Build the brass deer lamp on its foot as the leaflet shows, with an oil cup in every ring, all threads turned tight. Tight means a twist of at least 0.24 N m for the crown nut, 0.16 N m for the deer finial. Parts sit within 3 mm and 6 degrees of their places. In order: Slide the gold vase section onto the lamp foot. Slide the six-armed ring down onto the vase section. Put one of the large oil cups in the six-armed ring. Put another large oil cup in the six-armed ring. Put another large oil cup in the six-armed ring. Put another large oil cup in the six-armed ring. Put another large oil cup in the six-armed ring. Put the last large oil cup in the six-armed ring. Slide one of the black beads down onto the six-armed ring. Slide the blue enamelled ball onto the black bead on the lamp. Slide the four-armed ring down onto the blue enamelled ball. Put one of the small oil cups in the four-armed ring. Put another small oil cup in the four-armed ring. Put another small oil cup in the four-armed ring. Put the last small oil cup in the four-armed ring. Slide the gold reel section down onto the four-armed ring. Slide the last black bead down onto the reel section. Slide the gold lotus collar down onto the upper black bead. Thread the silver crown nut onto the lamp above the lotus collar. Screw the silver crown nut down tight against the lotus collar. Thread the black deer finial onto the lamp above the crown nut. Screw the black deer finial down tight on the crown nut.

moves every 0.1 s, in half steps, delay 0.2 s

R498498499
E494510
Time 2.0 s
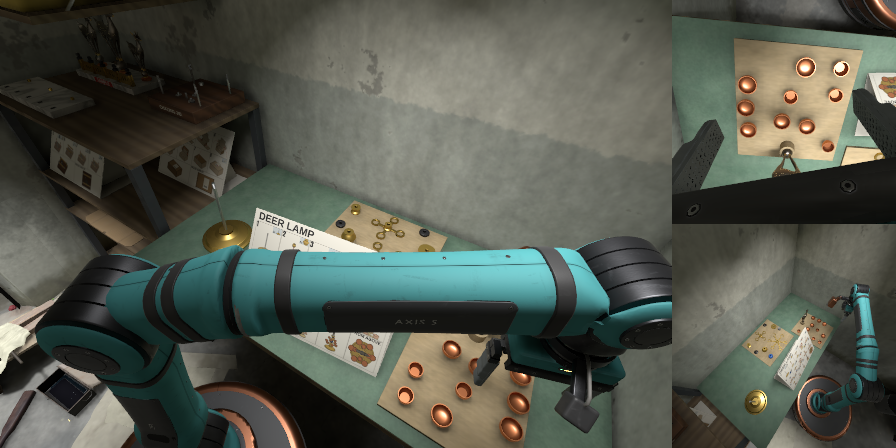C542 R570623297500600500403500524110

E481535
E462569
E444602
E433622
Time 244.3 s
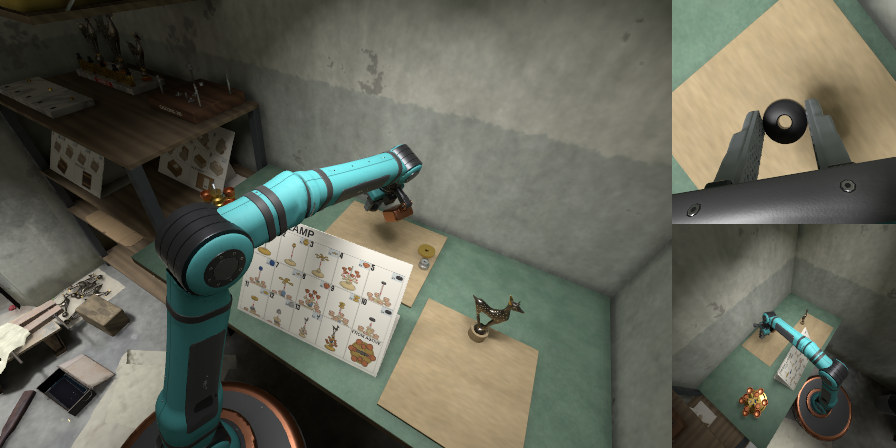C542 R531669457478591535585500553036

R369456494
R369456494
R367458494
R367460494
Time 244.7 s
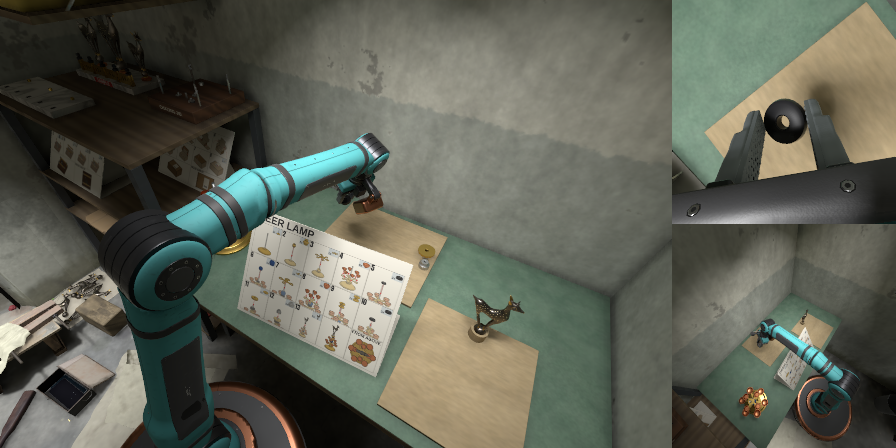C542 R508662457478591535585500553034

R367460494502498501500
R367462494
R367462494
R365464492
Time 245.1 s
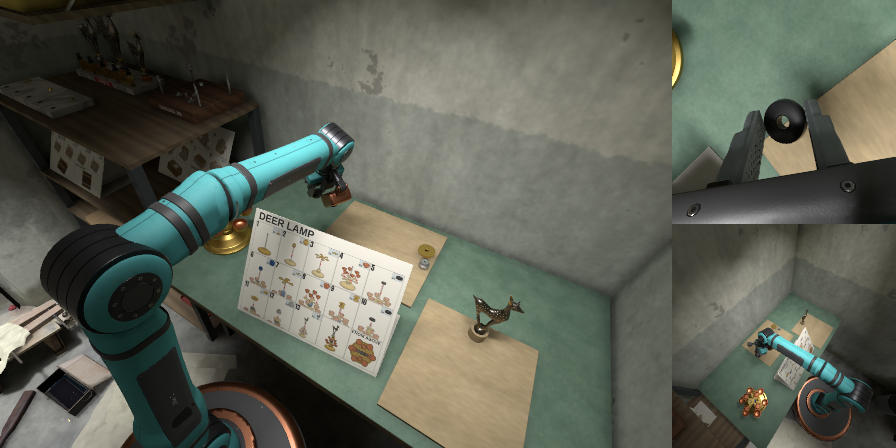C542 R483655456478591535584500553034

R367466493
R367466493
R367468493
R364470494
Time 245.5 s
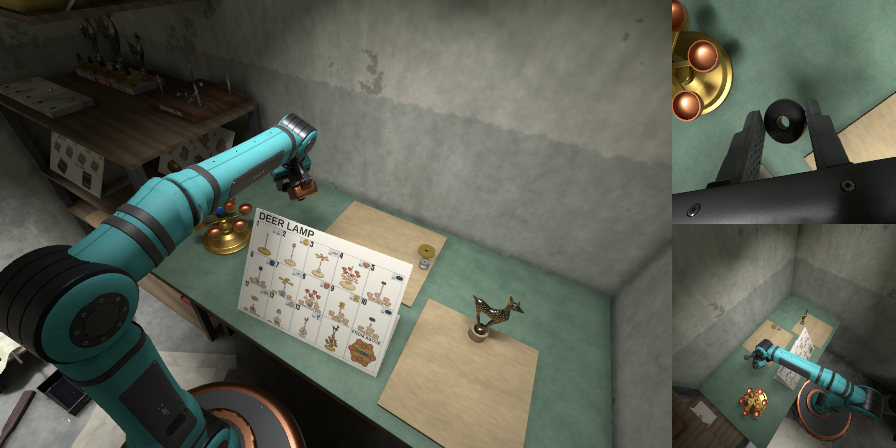C542 R459649455478591536584499554034

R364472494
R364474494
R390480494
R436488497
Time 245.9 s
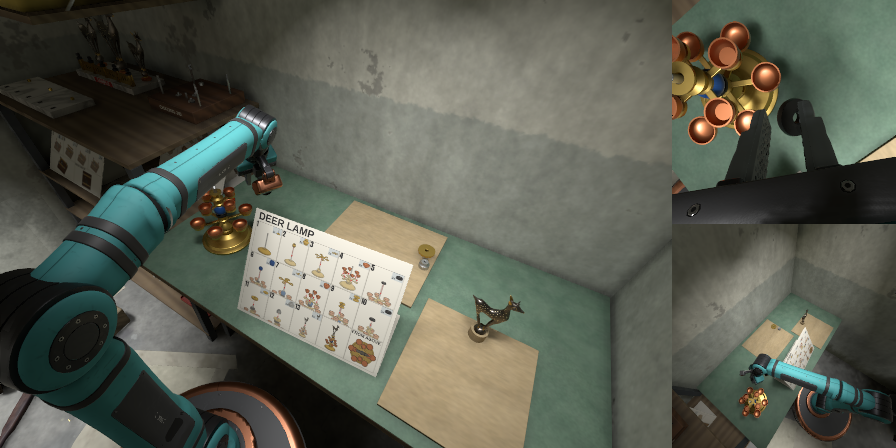C542 R436644454478591536584499554025

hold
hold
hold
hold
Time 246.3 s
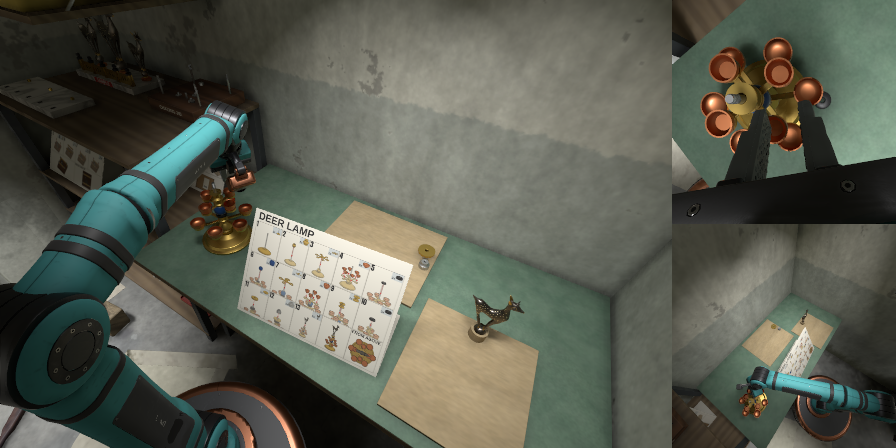C542 R425642454478591536584499554025

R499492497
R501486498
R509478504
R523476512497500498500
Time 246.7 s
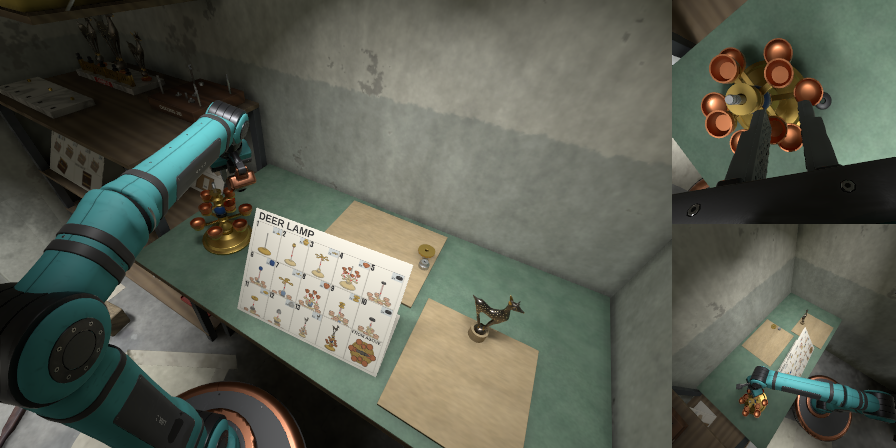C542 R425641454477591536584500554025

R545496526488500492500
R565526539478500486528
R575554543470500481500
R574570540466500478540
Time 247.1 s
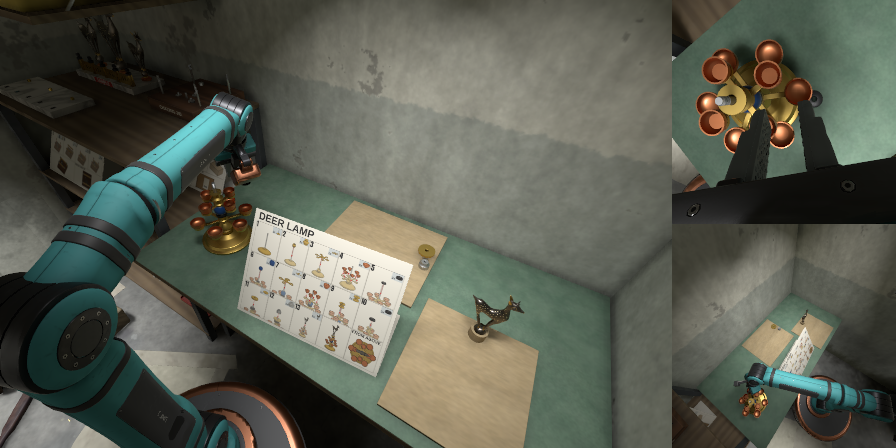C542 R431641458481593530584500554037

R568578532465500477527
R563582528465500477500
R553582522470500481500
R540574519478500486500
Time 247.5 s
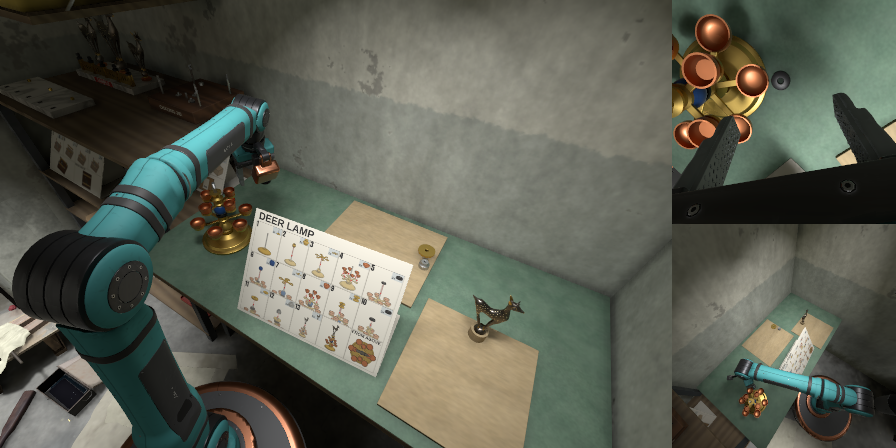C542 R444654464493599510584500554080

R525556509489500491500
R514538504
R504520500499500497500
hold
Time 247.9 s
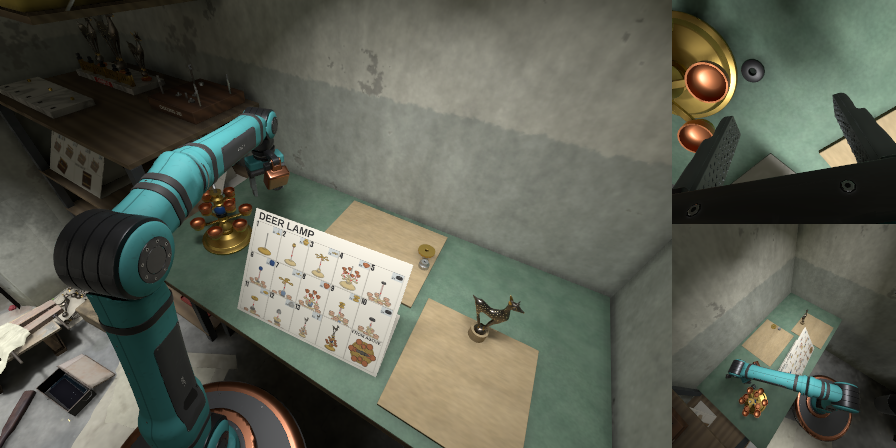C542 R449665467500600500584500554080

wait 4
R501498498
hold
R502498497
hold
hold
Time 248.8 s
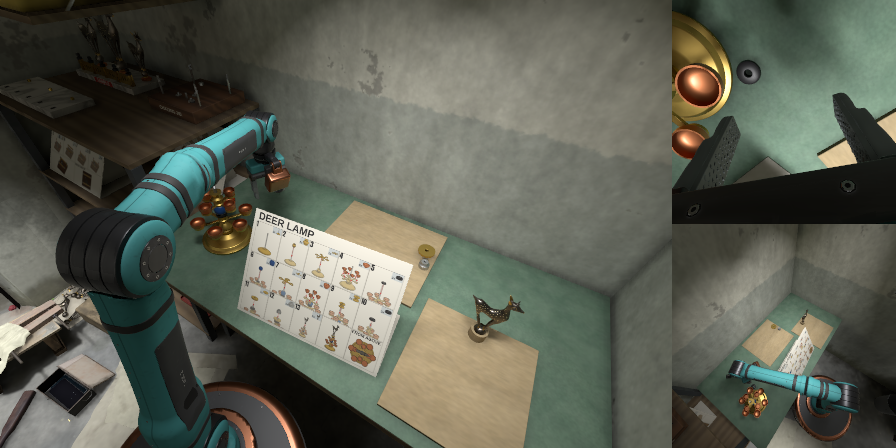C542 R449667467500600500584500554080

hold
R503504499
R504508500502496501500
R503518502503486502500
R502522501507476504496
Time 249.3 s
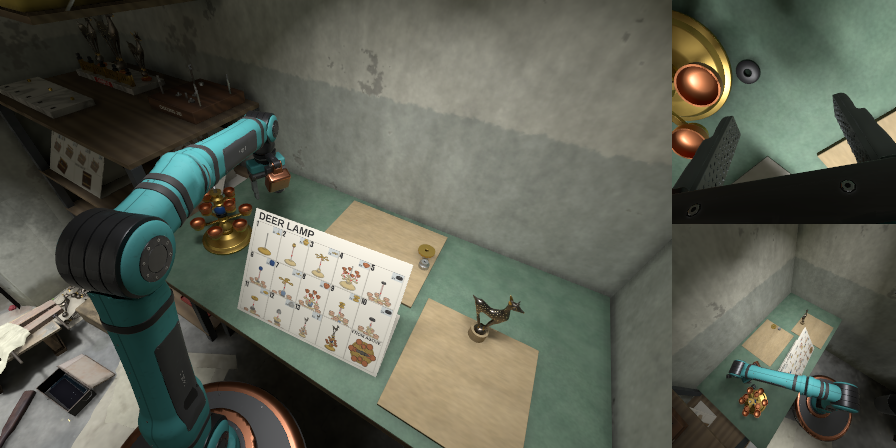C542 R450667467500600500584500554080

R498524499508466506500
R497522498508460509496
R491522498510458510500
R490522496510458510496
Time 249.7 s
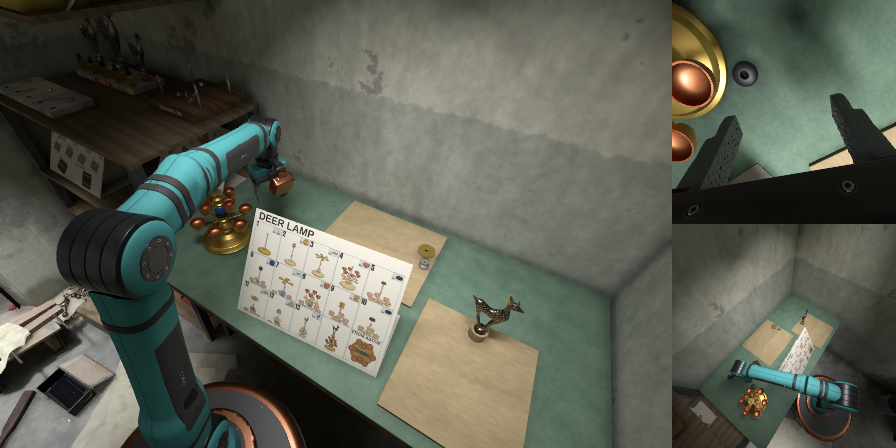C542 R450671468497600504575500566072

R489522497510458510500
R488520494509458511496
R488520494506458513500
R487520494507458512496
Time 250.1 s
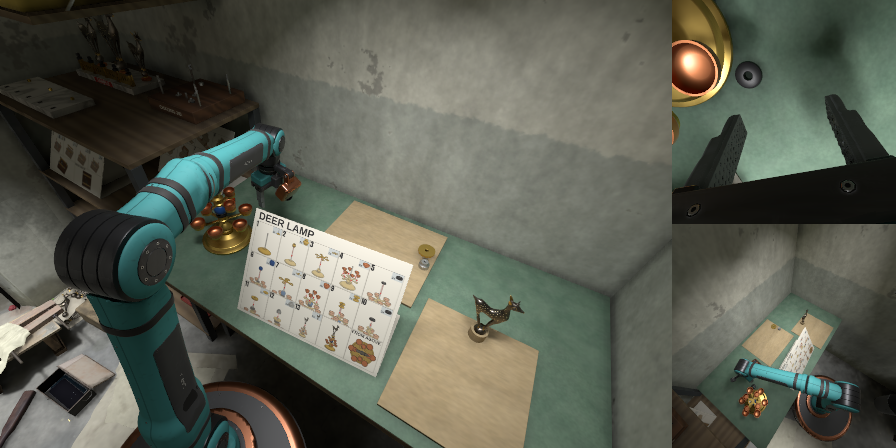C542 R448675467489599507555500583063

R486520491505456513500
R486520493505456511496
R486520492502458512500
R485520492504458513496
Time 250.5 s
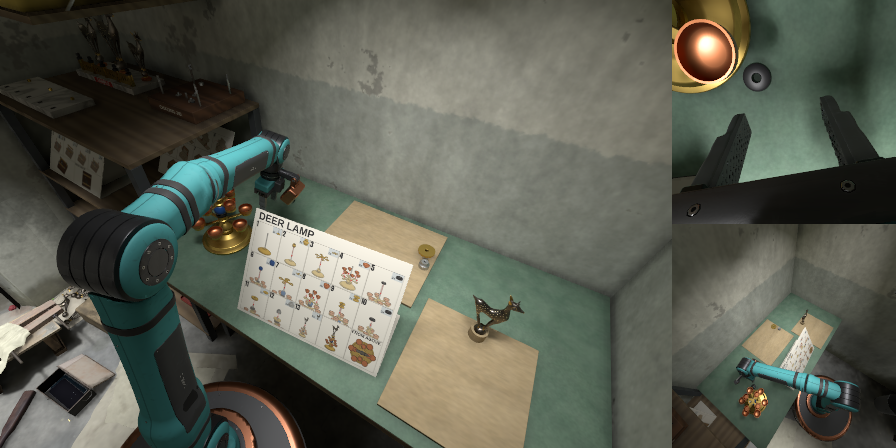C542 R446679466480598506532500595055

R485520489501458514500
R486520488502458514500
R485522489499458514500
R484522488498458514500
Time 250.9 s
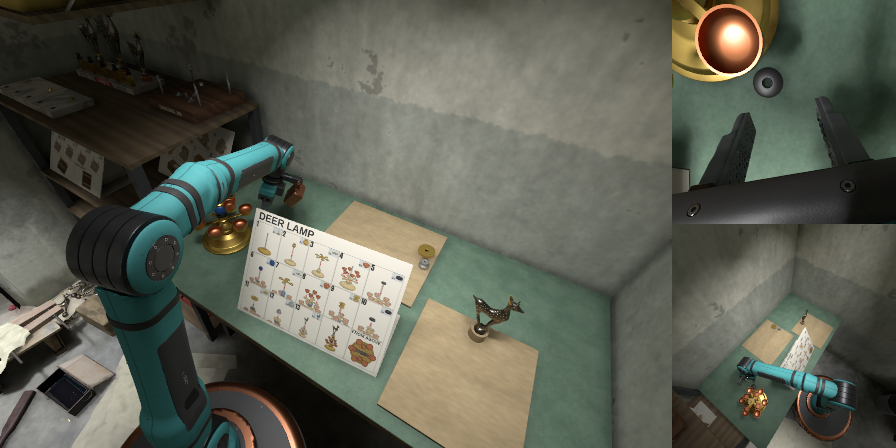C542 R444683465471596502506500600052

R482524487497456514500
R483526486499458512500
R484528487498462512500
R484528488498468510500
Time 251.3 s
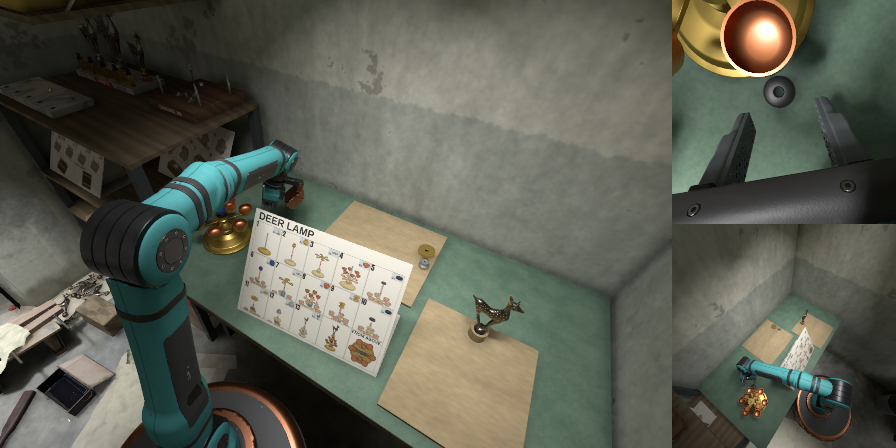C542 R441687464465593494483500599052

R485528489498478508500
R486526491499486504500
R490518492
hold
